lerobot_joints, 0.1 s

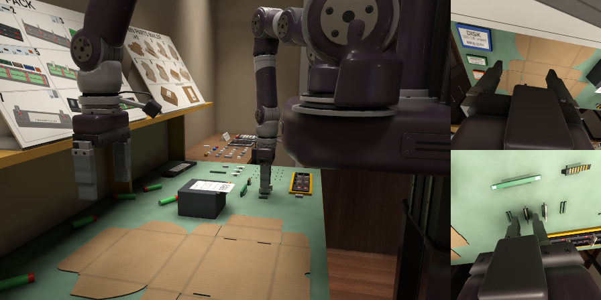R joints 53 68 0 122 1 -10 -54, 242 -428 42, 0 -1 -100, 1 -100 1, 29. L joints -5 32 21 101 0 26 5, 442 156 199, 0 0 -100, 0 -100 0, 94. Torso joints 806. Base. Camera 95 670 384, 24 -95 -21, -97 -25 1
{"right_j1.pos": 52.7, "right_j2.pos": 67.7, "right_j3.pos": -0.3, "right_j4.pos": 122.0, "right_j5.pos": 0.6, "right_j6.pos": -9.8, "right_j7.pos": -54.1, "right_grip.pos": 31, "left_j1.pos": -4.8, "left_j2.pos": 32.0, "left_j3.pos": 21.1, "left_j4.pos": 100.9, "left_j5.pos": 0.0, "left_j6.pos": 26.0, "left_j7.pos": 4.8, "left_grip.pos": 100, "t1.pos": 806.0, "forward.pos": 0.0, "left.pos": 0.0, "turn_left.pos": 0.0}

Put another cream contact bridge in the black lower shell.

{"right_j1.pos": 52.7, "right_j2.pos": 67.7, "right_j3.pos": -0.3, "right_j4.pos": 121.9, "right_j5.pos": 0.0, "right_j6.pos": -9.7, "right_j7.pos": -53.6, "right_grip.pos": 31, "left_j1.pos": -4.7, "left_j2.pos": 32.1, "left_j3.pos": 21.1, "left_j4.pos": 100.8, "left_j5.pos": 0.0, "left_j6.pos": 26.0, "left_j7.pos": 4.7, "left_grip.pos": 100, "t1.pos": 806.0, "forward.pos": 0.1, "left.pos": 0.0, "turn_left.pos": 0.0}
